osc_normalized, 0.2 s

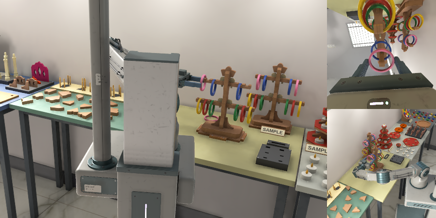R 549 -156 229, -32 -95 -1, 95 -32 0, 75. Base. Camera -1018 -86 692, 93 6 -36, 8 -100 4

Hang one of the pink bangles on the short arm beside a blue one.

[-0.026, -0.083, -0.014, 0.000, 0.000, 0.000, -0.29, 0.000, 0.000, 0.000]
